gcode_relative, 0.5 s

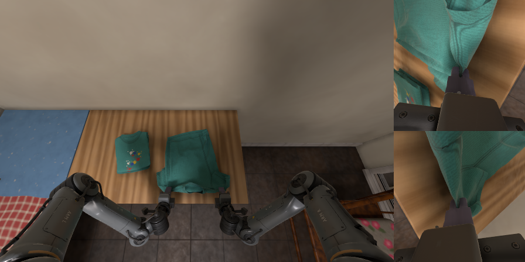R 264 -132 40, 63 0 -78, 78 0 63, 3. L 264 152 39, 64 -1 -77, -77 0 -64, 4. Base. Head 0 66. Camera 219 0 925, 41 0 -91, 0 -100 0

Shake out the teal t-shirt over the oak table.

T1 G91 G1 X-9.3 Y-0.4 Z-5.7 A-0.4 B-0.4 C0.2 S0.0
T2 G91 G1 X-9.6 Y0.2 Z-5.4 A0.3 B-0.1 C0.1 S0.0
